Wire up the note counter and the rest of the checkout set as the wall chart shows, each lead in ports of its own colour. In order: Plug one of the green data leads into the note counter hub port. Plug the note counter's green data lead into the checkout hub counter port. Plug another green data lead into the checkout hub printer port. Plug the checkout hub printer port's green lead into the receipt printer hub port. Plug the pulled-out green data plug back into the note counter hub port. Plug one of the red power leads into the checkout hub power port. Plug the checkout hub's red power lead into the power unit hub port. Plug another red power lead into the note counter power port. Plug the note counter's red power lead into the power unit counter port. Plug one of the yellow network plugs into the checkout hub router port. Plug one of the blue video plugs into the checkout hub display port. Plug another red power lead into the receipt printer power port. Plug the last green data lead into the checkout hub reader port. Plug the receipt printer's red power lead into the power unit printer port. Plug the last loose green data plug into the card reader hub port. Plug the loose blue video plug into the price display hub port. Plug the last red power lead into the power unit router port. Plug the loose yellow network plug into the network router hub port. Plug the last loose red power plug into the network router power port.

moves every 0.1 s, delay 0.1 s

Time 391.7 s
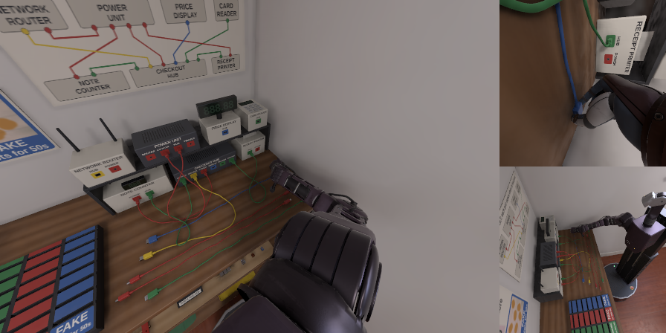C545 R538654394559570540444500583010t512522605i513553606m505537563r492534555l482533550e562606303 E448545

Rt501513496i502485495m500500497r500500498l500500498
Rt502520493i504478491
Rt502521492m500500497r500500497
Rt502521493i504477491m500500497l500500498
R500501499i504477490r500500498
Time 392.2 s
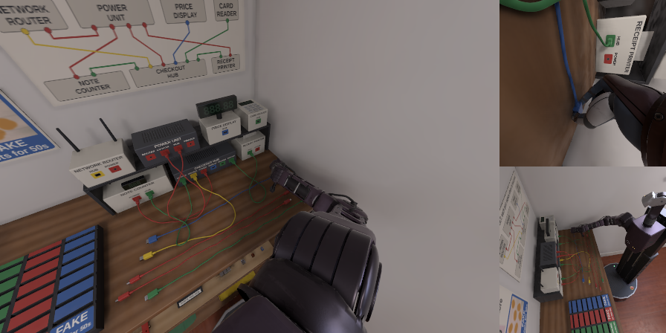C545 R538654394559570540444499583007t512525604i513552606m505537559r492534553l482533548e562606303 E448545

Rm500500497r500500498l501500498
Rr500500498l501501498
hold
R500499499t503521493m500500498r500500498l500500498
R500488499499499501500
R501476497499496502500
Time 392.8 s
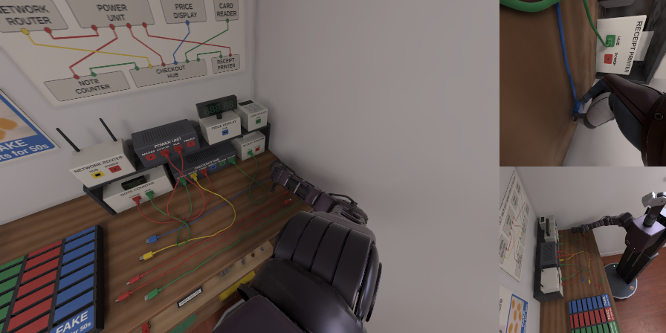C545 R538654394558571540444500583008t512524604i513552606m506537556r492534550l482534545e563604303 E448545

R507467488499491504500t502515495i503484494m500500498r500501498l500501499
R512465476499486506500t502513496i503486495
R514468464498483507500t502515495i503484494l500501499
R515474456498483507500t502518495i503482493m500501499r500501499l500501499
R514477452498483508500t502520494i502480492e534473452
